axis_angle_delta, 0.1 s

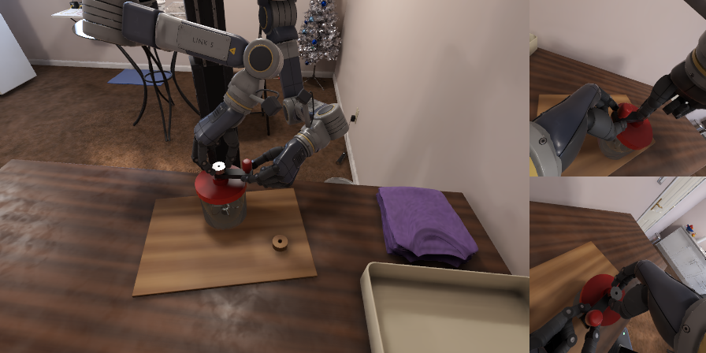R 546 -77 174, 0 0 -100, 10 -100 0, 22, tips 14 29 123, 24 65 125, 7 66 125, -10 43 56, -22 42 51. L 565 -19 151, -30 -86 -41, -95 33 0, 7, tips 16 -31 124, 15 -61 125, 6 -45 63, -10 -43 56, -22 -42 51. Base. Camera 1004 -111 556, -70 21 -68, 29 96 0

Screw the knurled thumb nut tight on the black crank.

right position: 0.0 -0.2 0.0; rotation: -0.04 0.22 0.98 0.3; gripper: 0.7; thumb: 0.2 1.3 -0.4; index: -0.2 -0.5 -0.1; middle: -0.1 -0.5 -0.2; ring: 0.0 0.0 0.0; little: 0.0 0.0 0.0
left position: 0.0 0.0 0.0; gripper: 0.0; thumb: 0.5 -3.7 -1.8; index: 0.9 3.9 -2.4; middle: 0.0 0.0 0.0; ring: 0.0 0.1 0.0; little: 0.0 0.0 0.0
base: 0.0 0.0 0.0
